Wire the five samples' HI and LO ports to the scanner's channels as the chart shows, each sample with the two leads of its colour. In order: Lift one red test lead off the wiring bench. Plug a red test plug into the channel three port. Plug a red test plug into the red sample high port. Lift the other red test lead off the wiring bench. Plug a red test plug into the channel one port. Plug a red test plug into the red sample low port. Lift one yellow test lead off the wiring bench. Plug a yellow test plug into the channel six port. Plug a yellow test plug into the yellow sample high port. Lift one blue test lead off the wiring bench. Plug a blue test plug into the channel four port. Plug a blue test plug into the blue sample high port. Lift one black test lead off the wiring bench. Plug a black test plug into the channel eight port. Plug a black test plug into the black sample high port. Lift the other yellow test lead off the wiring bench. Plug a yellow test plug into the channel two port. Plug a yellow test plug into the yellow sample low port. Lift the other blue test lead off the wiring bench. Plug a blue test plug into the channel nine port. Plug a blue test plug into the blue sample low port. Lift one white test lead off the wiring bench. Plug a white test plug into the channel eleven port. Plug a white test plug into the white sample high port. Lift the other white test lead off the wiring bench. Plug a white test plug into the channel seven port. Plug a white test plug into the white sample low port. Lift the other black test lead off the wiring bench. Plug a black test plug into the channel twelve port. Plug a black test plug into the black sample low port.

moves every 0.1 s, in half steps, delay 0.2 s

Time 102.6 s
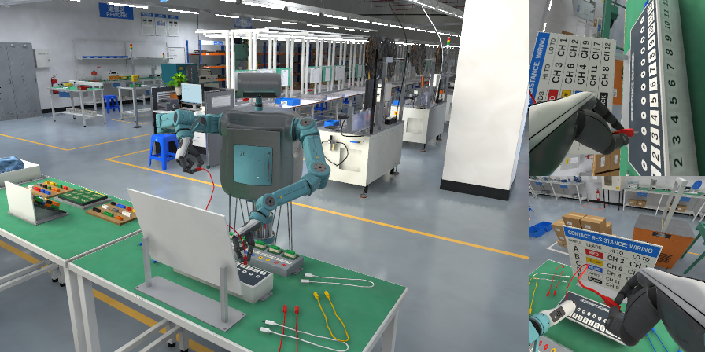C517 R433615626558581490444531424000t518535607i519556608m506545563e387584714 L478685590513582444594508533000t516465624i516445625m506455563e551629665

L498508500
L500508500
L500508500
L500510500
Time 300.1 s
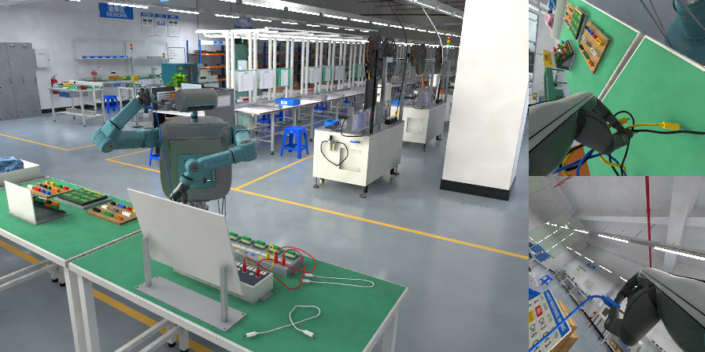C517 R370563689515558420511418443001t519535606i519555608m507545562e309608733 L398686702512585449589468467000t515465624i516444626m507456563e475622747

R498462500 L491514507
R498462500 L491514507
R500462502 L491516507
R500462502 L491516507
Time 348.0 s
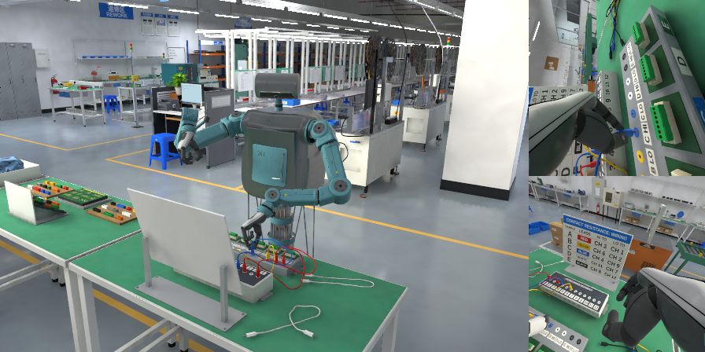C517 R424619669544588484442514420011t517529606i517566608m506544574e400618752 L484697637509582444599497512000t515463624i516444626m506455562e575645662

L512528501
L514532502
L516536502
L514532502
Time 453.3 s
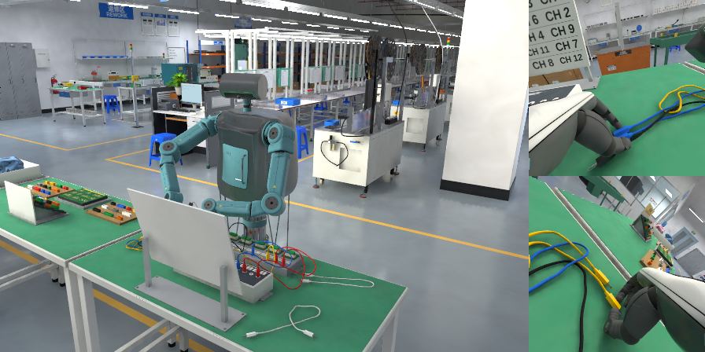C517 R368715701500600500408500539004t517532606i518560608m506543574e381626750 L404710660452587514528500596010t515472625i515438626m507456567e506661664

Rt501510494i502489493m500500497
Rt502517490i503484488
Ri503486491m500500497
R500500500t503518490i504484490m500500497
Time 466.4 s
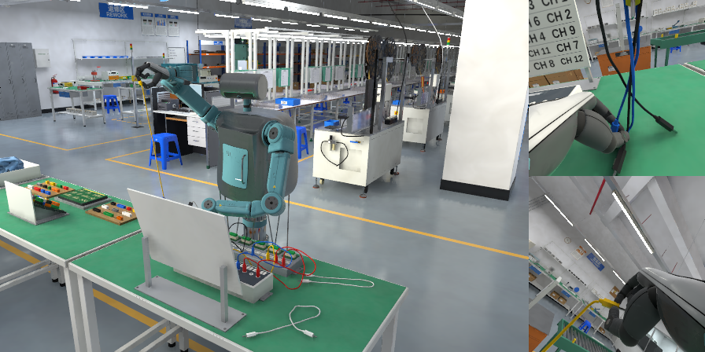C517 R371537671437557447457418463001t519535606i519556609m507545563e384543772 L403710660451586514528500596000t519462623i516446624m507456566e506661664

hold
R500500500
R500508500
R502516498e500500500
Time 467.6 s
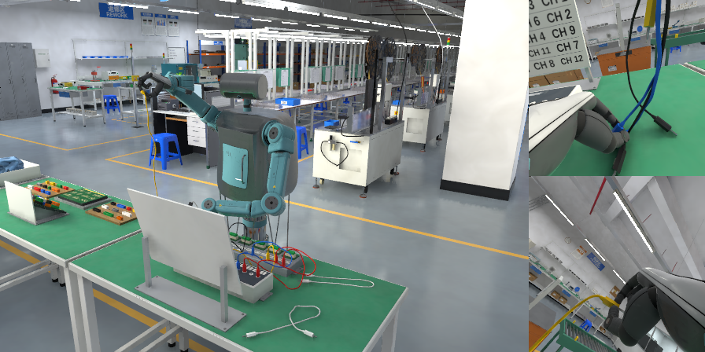C517 R373547670437557447456418463000t520535606i519556609m507545563e382545772 L404710660452586514527500596000t519462623i517446624m507456567e505661664

R500510498
hold
hold
hold
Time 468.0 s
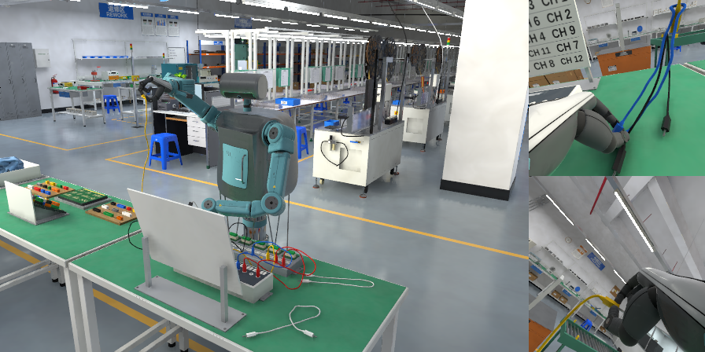C517 R373550670437557447456418463000t520535606i519556609m507545563e381546771 L404710660451586514527500596000t519462623i517447624m507456567e505661664

hold
hold
hold
hold
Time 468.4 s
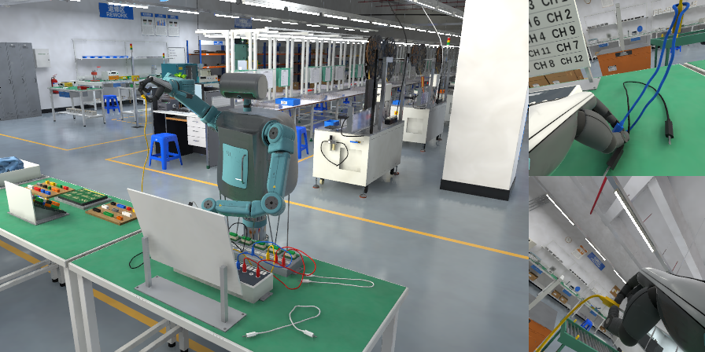C517 R373550670437557447456418463000t520535606i519556609m507545563e381546771 L403710660451586514527500596000t519462623i517447624m507456567e505661664

hold
hold
hold
Rt500517491i504483486
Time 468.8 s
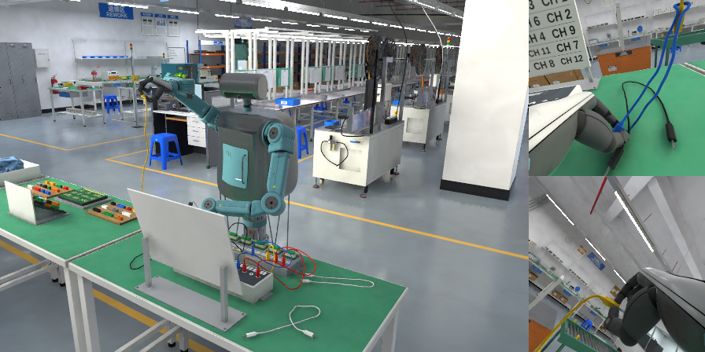C517 R373550670437557447456418463000t520535606i519556609m507545563e381546771 L403710660452586514527500596000t519462623i517447624m507456567e505661664

hold
hold
hold
hold
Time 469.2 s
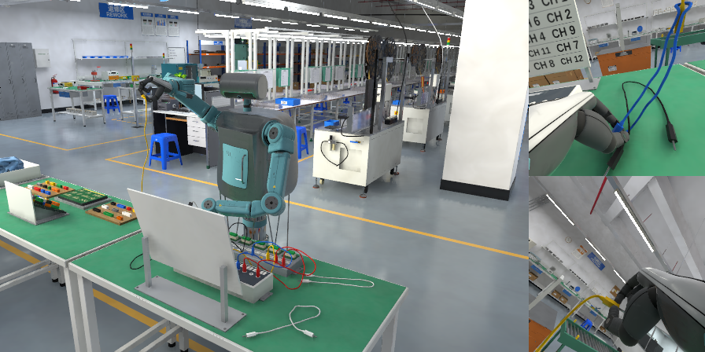C517 R373550670437557447456418463000t519535606i519556609m507545563e381546771 L403710660452586513527500596000t519462623i517447624m507456567e505661664

hold
R493500507
R486500514
R479500522e491502527
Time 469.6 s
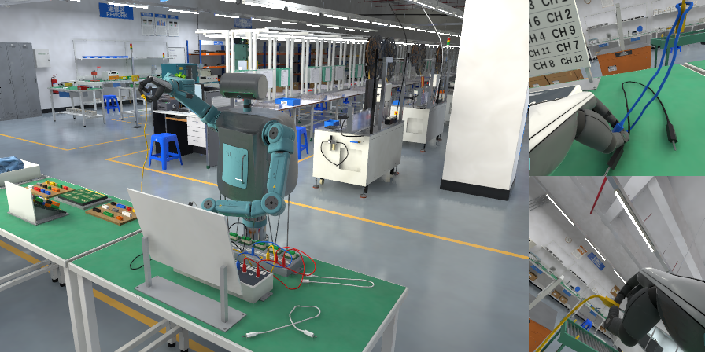C517 R373550670437557447456418463000t519535606i519556609m507545563e381546771 L403710660452586513527500596000t519462623i517447624m507456567e505661664

R477500525e490502531
R477500525e488504531
R477500525e488506531
R477502527
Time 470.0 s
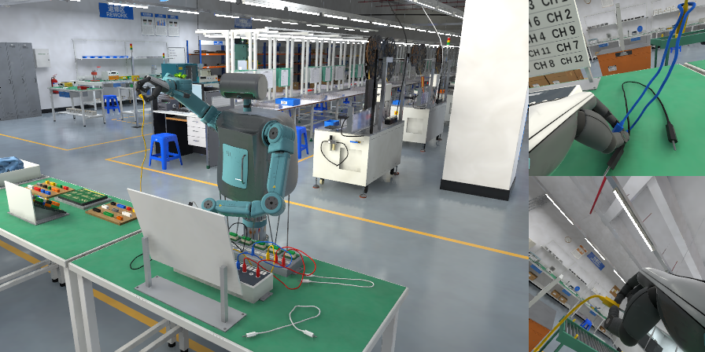C517 R369550675437557447456418463000t519535606i519556609m507545563e379547776 L404710660452586514527500596000t519462623i517447624m507456567e505661664

R477502527
R475500525
R475500525
R477500525
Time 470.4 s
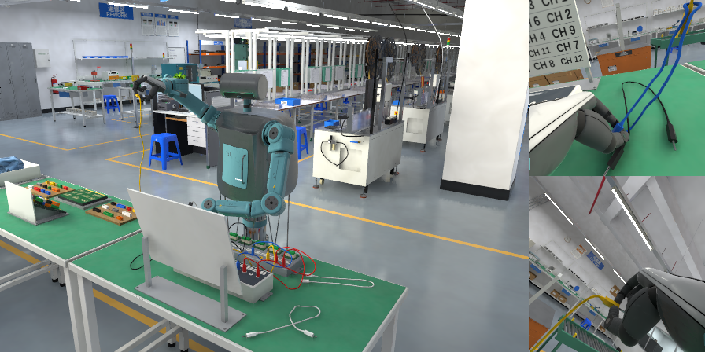C517 R364550681437557447456418463000t519535606i519556609m507545563e377549783 L403710660452586514527500596000t519462623i517447624m507456567e505661664

R477500525
R477500525e494506532
R477500525
R481500522
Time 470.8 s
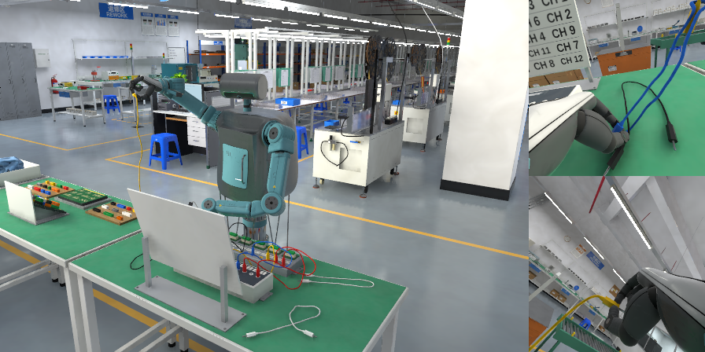C517 R359550686437557447456418463000t519535606i519556609m507545563e374551789 L404710660451586514527500596000t519462623i517447624m507456567e505661664

R486500516
R491500507
Rt500516492i504482485
hold
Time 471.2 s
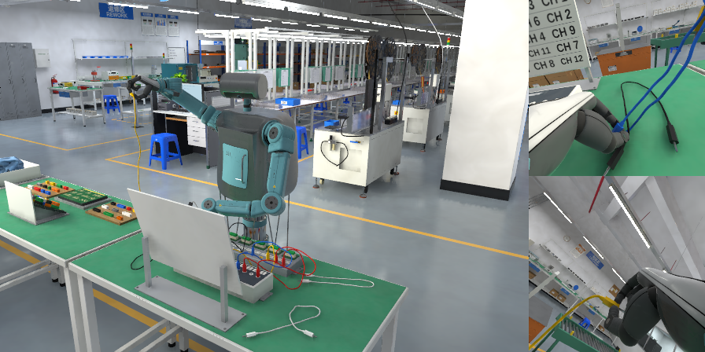C517 R355550690437557447456418463000t519535606i519556609m507545563e373553794 L403710660452586513527500596000t519462623i517447624m507456567e505661664

hold
hold
hold
hold
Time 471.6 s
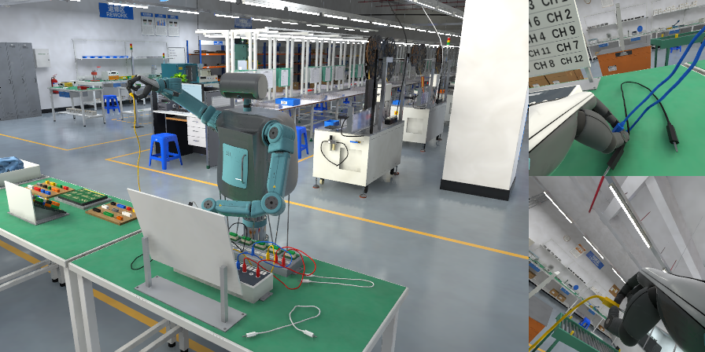C517 R355550690437557447456418463000t519535606i519556609m507545563e373553795 L403710660452586513527500596000t519462623i517447624m507456567e505661664

hold
hold
hold
hold
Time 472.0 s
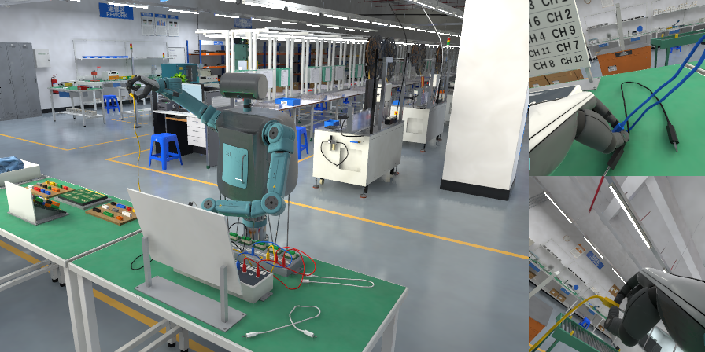C517 R355550690437557447456418463000t519535606i519556609m507545563e373553795 L403710660452586513527500596000t519462623i517447624m507456567e505661664

hold
hold
hold
hold
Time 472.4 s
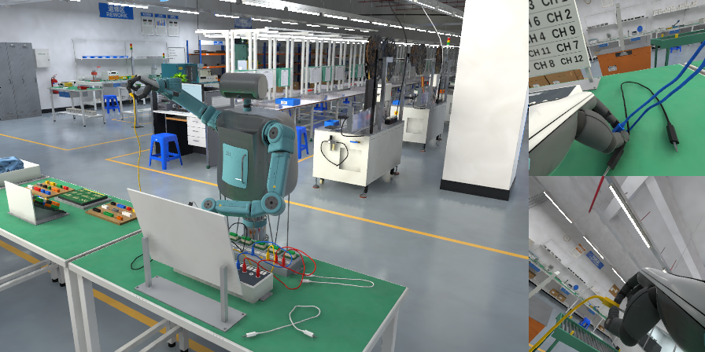C517 R355550690437557447456418463000t519535606i519556609m507545563e373553795 L403710660452586513527500596000t519462623i517447624m507456567e505661664

hold
hold
hold
hold
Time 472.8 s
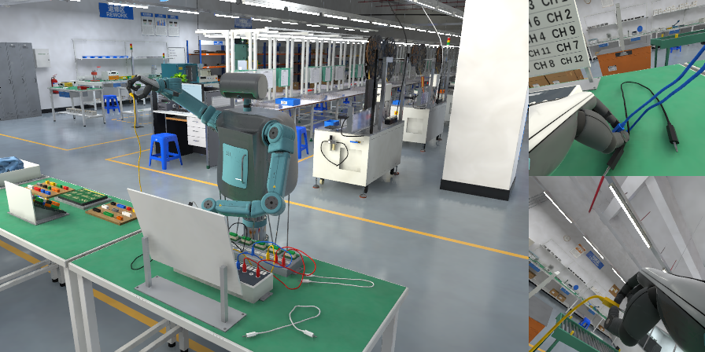C517 R355550690437557447456418463000t519535606i519556609m507545563e373553795 L403710660452586513527500596000t519462623i517447624m507456567e505661664

hold
hold
hold
hold
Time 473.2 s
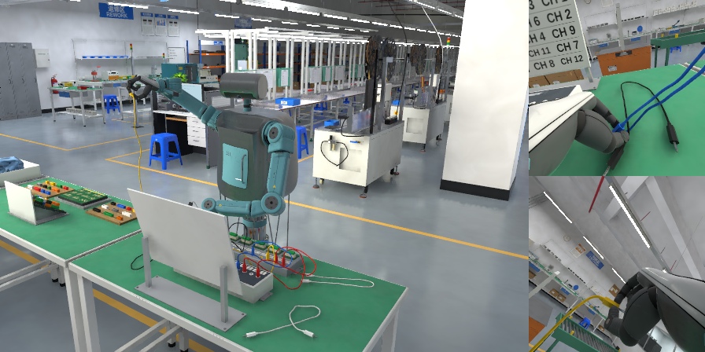C517 R355550690437557447456418463000t519535606i519556609m507545563e373553795 L403710660452586513527500596000t519462623i517447624m507456567e505661664

hold
hold
hold
hold
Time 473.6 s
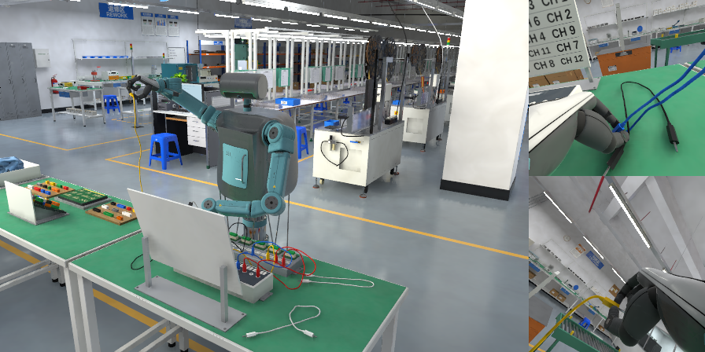C517 R355550690437557447456418463000t519535606i519556609m507545563e373553795 L403710660452586513527500596000t519462623i517447624m507456567e505661664

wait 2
R500496500
R500492500
R500488500
R500488498
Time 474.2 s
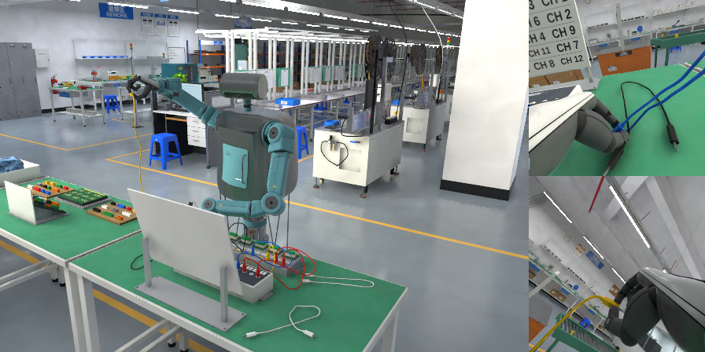C517 R355550690437557447456418463000t519535606i519556609m507545563e373553795 L403710660452586513527500596000t519462623i517447624m507456567e505661664

R500488498
R500488500
R500488500
R500488500
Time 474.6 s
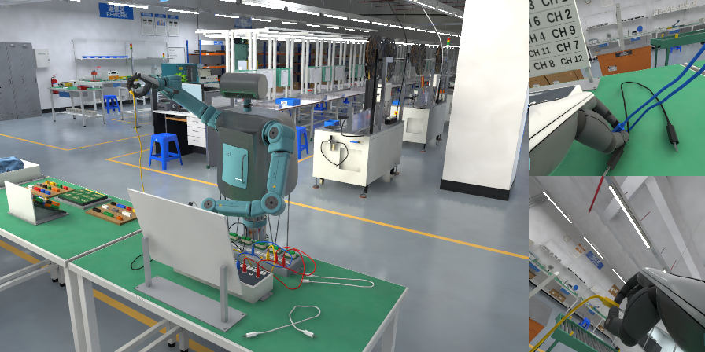C517 R355548690437557447456418463000t519535606i519556609m507545563e374552794 L403710660452586513527500596000t519462623i517447624m507456567e505661664

R500488500
R500488500
R500490498
R498490498
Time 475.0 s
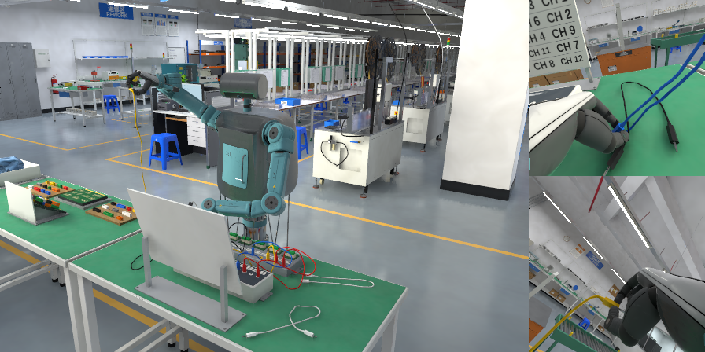C517 R355545690437557447456418463000t519535606i519556609m507545563e374551794 L403710660452586513527500596000t519462623i517447624m507456567e505661664

R498488500
R500488500
R500488500e508490501
R500488498
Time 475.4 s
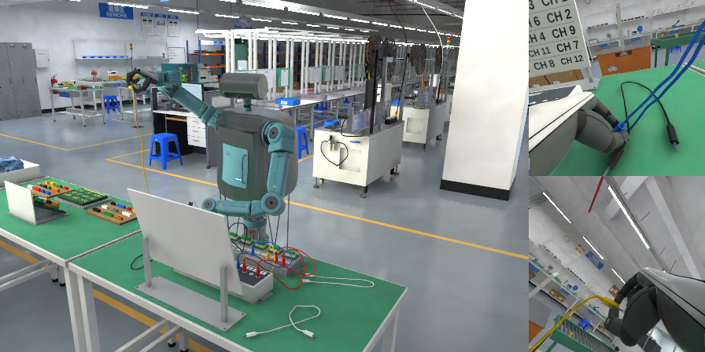C517 R355543690437557447456418463000t519535606i519556609m507545563e375551794 L403710660452586514527500596000t519462623i517447624m507456567e505661664

R500488500
R500488500
R498488500
R500488500
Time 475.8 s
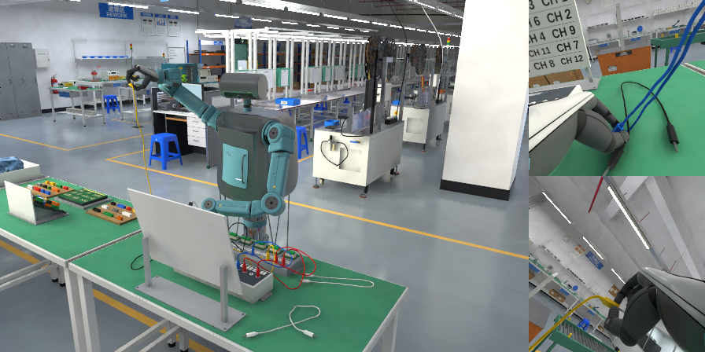C517 R355540690437557447456418463000t519535606i519556609m507545563e376549794 L404710660452586514527500596000t519462623i517447624m507456567e505661664

R500488500
R500488500
R498488498
R500488498
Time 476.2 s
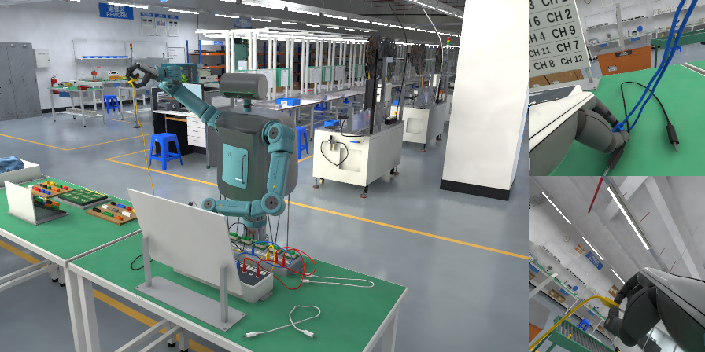C517 R355538690437557447456418463000t519535606i519556609m507545563e376548794 L404710660452586514527500596000t519462623i517447624m507456567e505661664

R500488500
R500488500
R500488500
R500488500
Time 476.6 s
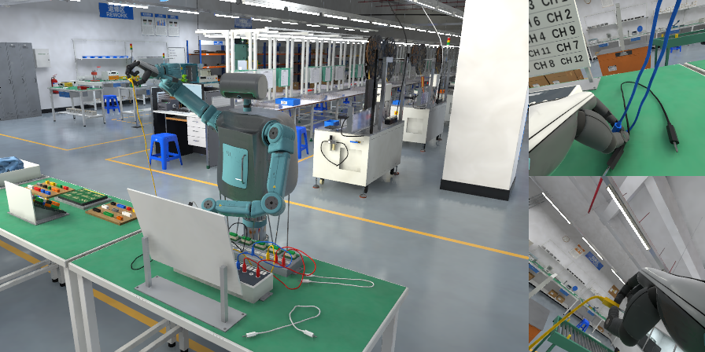C517 R355535690437557447456418463001t519535606i519556609m507545563e377548794 L404710660452586514527500596000t519462623i517447624m507456567e505661664

R500488500t499516491i504482484
R498488500
R498488500
R500488500
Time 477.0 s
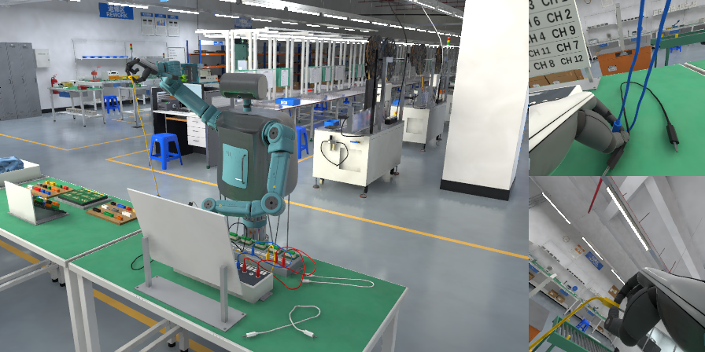C517 R355533690437557447456418463001t519534606i519556608m507545563e377547793 L404710660452586514527500596000t519462623i517447624m507456567e505661664

R500488500
R500486500
hold
R500496498
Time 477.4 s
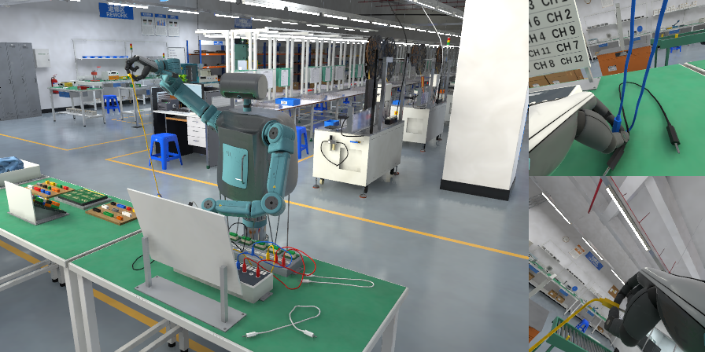C517 R355530690437557447456418463001t518534607i519555608m507545563e378546793 L404710660452586514527500596000t519462623i517447624m507456567e505661664

hold
hold
hold
hold
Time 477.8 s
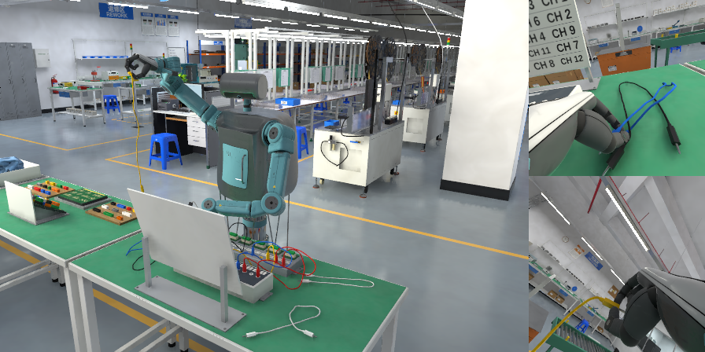C517 R355529690437557447456418463001t518534606i519555608m507545563e378546792 L404710660452586514527500596000t519462623i517447624m507456567e505661664

hold
hold
hold
hold
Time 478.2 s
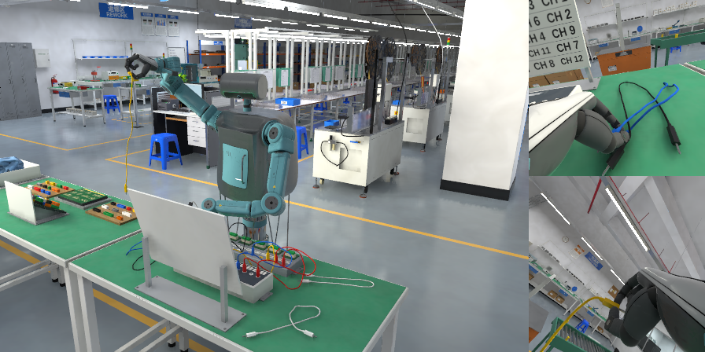C517 R355529690437557447456418463001t518534606i519555608m507545563e378546792 L404710660452586514527500596000t519462623i517447624m507456567e505661664

hold
hold
hold
hold
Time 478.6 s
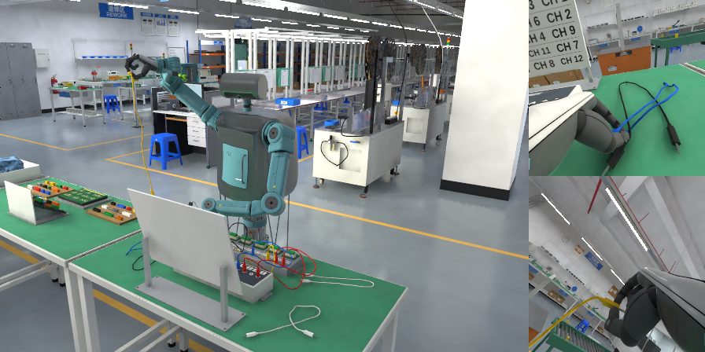C517 R355529690437557447456418463001t518534606i519555608m507545563e378546792 L404710660452586514527500596000t519462623i517447624m507456567e505661664

hold
hold
hold
hold
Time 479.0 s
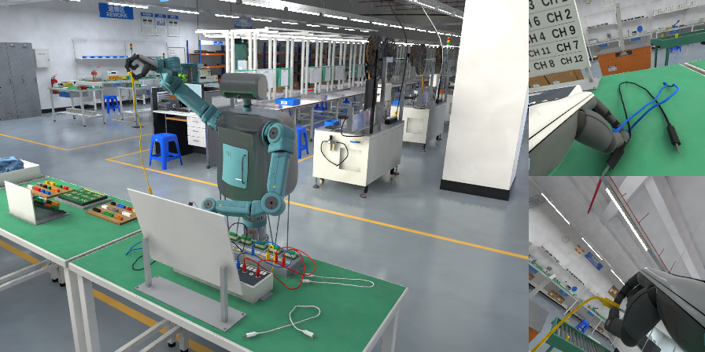C517 R355529690437557447456418463001t518534606i519555608m507545563e378546792 L404710660452586514527500596000t519462623i517447624m507456567e505661664

hold
hold
hold
hold
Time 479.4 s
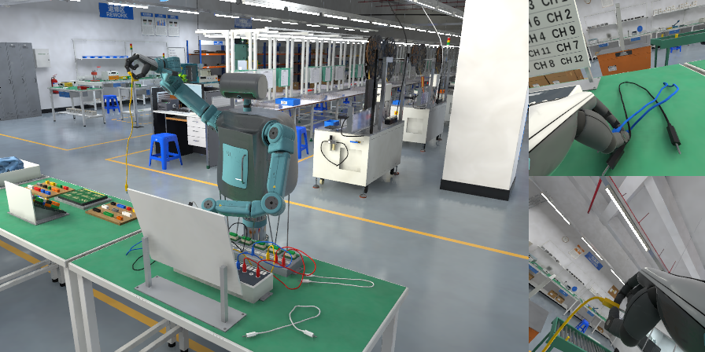C517 R355529690437557447456418463001t518534606i519555608m507545563e378546792 L404710660452586514527500596000t519462623i517447624m507456567e505661664

hold
hold
hold
hold
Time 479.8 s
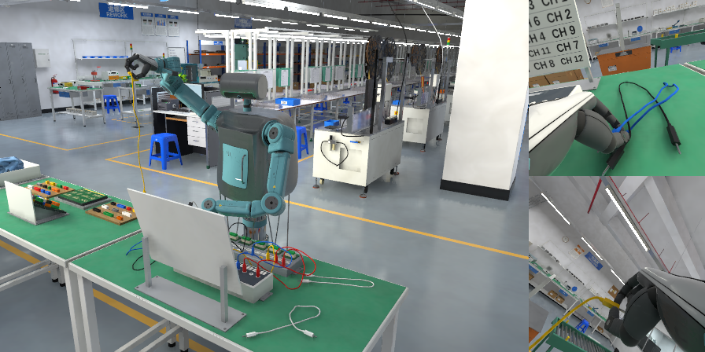C517 R355529690437557447456418463001t518534606i519555608m507545563e378546792 L404710660452586514527500596000t519462623i517447624m507456567e505661664

hold
hold
hold
hold
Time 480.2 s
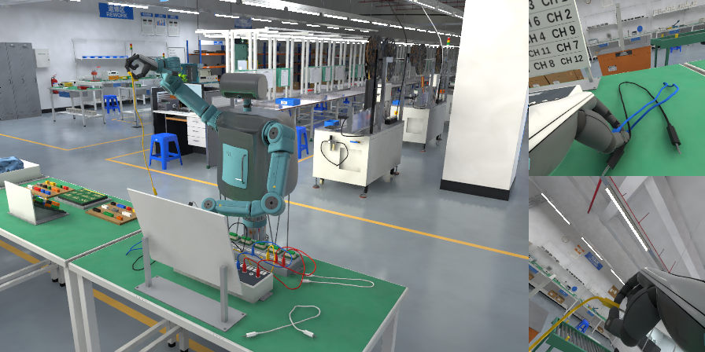C517 R355529690437557447456418463001t518534606i519555608m507545563e378546792 L404710660452586514527500596000t519462623i517447624m507456567e505661664

hold
hold
hold
hold
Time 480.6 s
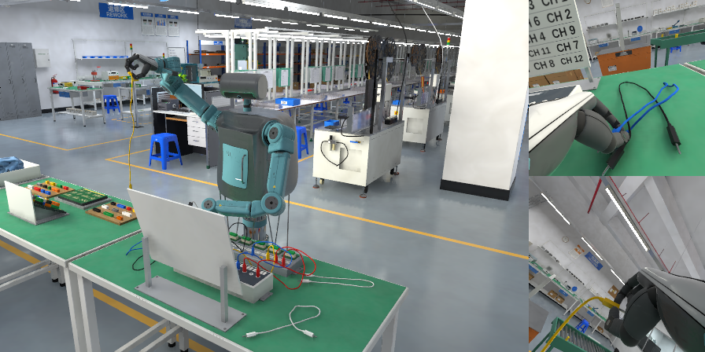C517 R355529690437557447456418463001t518534606i519555608m507545563e378546792 L404710660452586514527500596000t519462623i517447624m507456567e505661664

hold
hold
hold
hold
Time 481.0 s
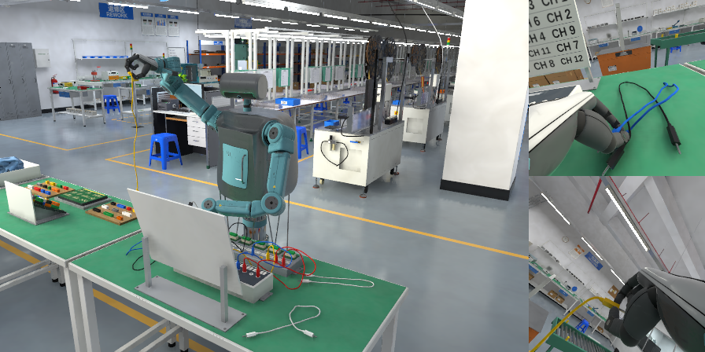C517 R355529690437557447456418463001t518534606i519555608m507545563e378546792 L404710660452586514527500596000t519462623i517447624m507456567e505661664

hold
hold
Rt501517491i504483486
hold
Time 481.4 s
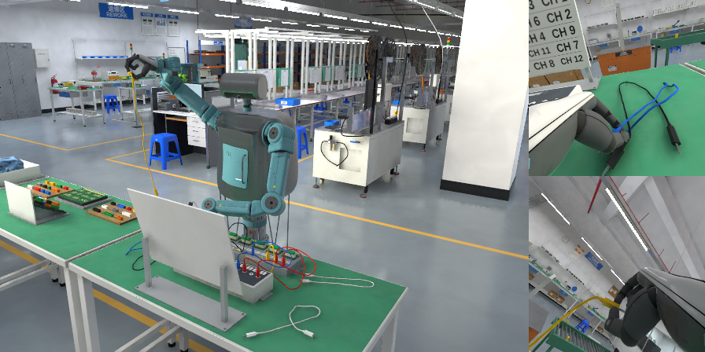C517 R355529690437557447456418463001t518534606i519555608m507545563e378546792 L404710660452586514527500596000t519462623i517447624m507456567e505661664

hold
hold
hold
hold
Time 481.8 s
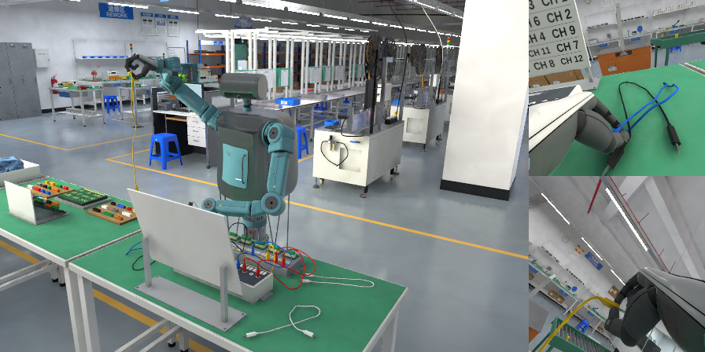C517 R355529690437557447456418463001t518534606i519555608m507545563e378546792 L404710660452586514527500596000t519462623i517447624m507456567e505661664

hold
hold
hold
hold
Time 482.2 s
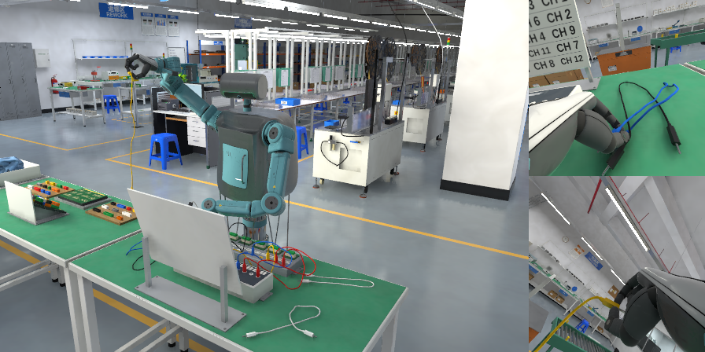C517 R355529690437557447456418463001t518534606i519555608m507545563e378546792 L404710660452586514527500596000t519462623i517447624m507456567e505661664

hold
hold
hold
hold
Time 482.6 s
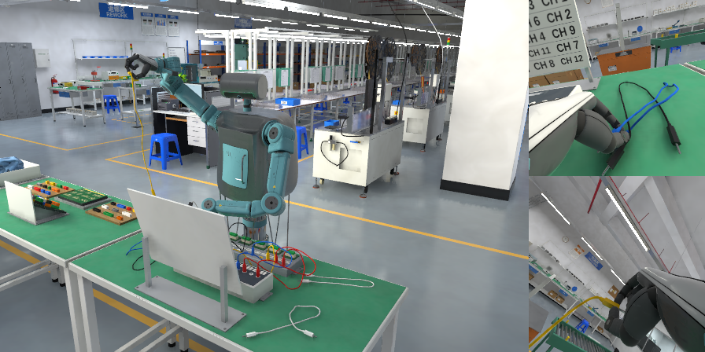C517 R355529690437557447456418463001t518534606i519555608m507545563e378546792 L404710660452586514527500596000t519462623i517447624m507456567e505661664

hold
hold
hold
hold
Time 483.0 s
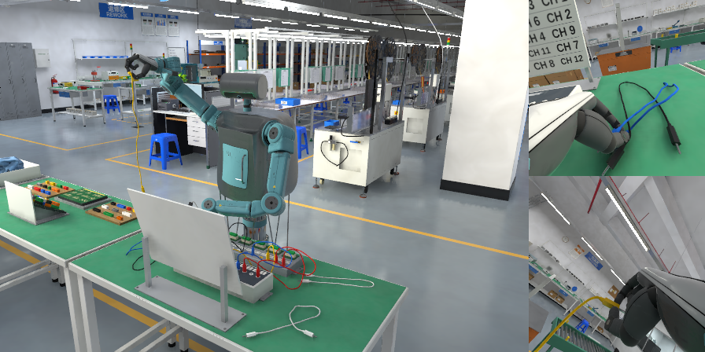C517 R355529690437557447456418463001t518534606i519555608m507545563e378546792 L404710660452586514527500596000t519462623i517447624m507456567e505661664

hold
hold
hold
hold
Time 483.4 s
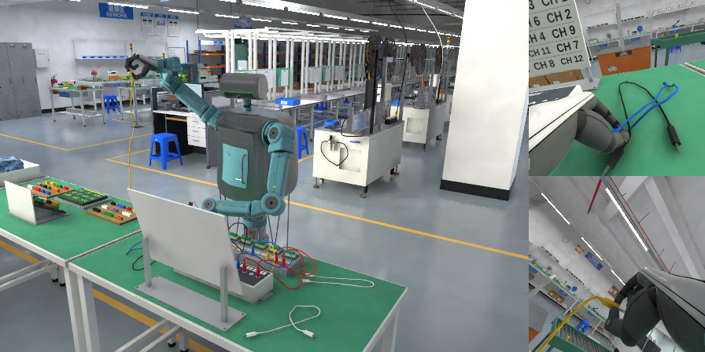C517 R355529690437557447456418463001t518534606i519555608m507545563e378546792 L404710660452586514527500596000t519462623i517447624m507456567e505661664

hold
hold
hold
hold
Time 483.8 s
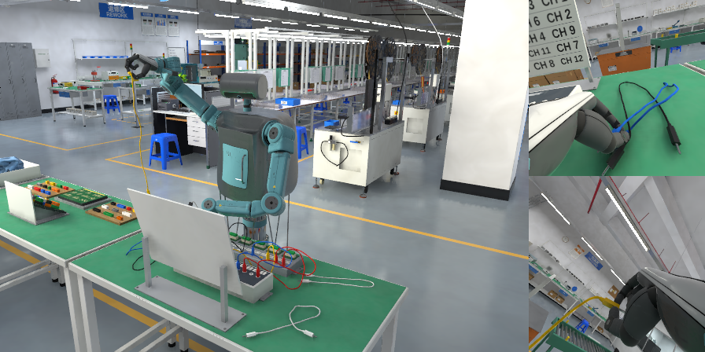C517 R355529690437557447456418463001t518534606i519555608m507545563e378546792 L404710660452586514527500596000t519462623i517447624m507456567e505661664

hold
hold
hold
hold
